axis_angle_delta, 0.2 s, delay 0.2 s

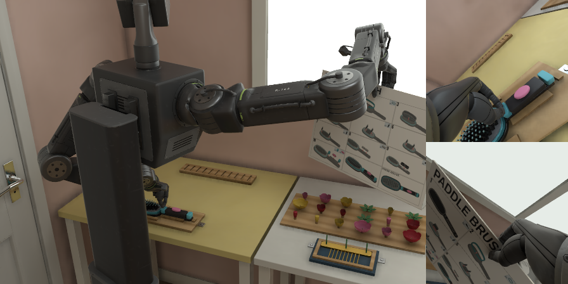R 558 -403 1327, 0 0 -100, 100 0 0, 0, tips 12 30 105, 16 42 105, 4 41 103, -11 38 102, -23 41 92. L 245 226 855, 0 0 -100, -94 -35 0, 0, tips 13 -33 103, 14 -43 104, 5 -37 61, -9 -34 55, -18 -33 50. Base. Camera -708 -958 1758, 66 64 -40, 68 -73 -4

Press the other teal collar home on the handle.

right position: 0.0 0.0 0.1; rotation: -0.78 -0.62 0.02 0.1; thumb: 0.0 1.5 -0.6; index: 0.0 -1.0 -0.4; middle: 0.0 -0.1 -0.1; ring: 0.1 -0.3 -0.1; little: 0.0 0.0 0.0
left position: 0.0 0.0 -0.9; thumb: 0.0 0.0 0.1; index: -0.1 -0.2 0.1; middle: 0.0 0.0 -0.1; ring: 0.0 0.0 -0.1; little: 0.0 0.0 -0.1
base: 0.0 0.0 0.0
